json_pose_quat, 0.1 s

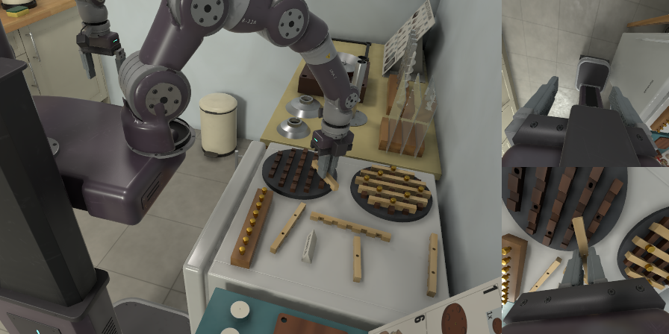R 342 -506 76, -5 1 -100, 59 -80 -3, 13. L 387 147 231, 0 0 -100, 0 -100 0, 94. Base. Camera -475 -504 704, 76 19 -62, 27 -96 3
{"right": {"position": [0.342, -0.506, 0.076], "rotation": [0.010, -0.949, -0.313, 0.022], "gripper": 0.013}, "left": {"position": [0.387, 0.147, 0.231], "rotation": [0.000, -1.000, 0.000, 0.001], "gripper": 0.094}, "base": [0.000, 0.000, 0.000]}

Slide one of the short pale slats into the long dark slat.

{"right": {"position": [0.340, -0.492, 0.076], "rotation": [0.013, -0.921, -0.389, 0.023], "gripper": 0.000}, "left": {"rotation": [0.000, -1.000, 0.000, 0.000]}}
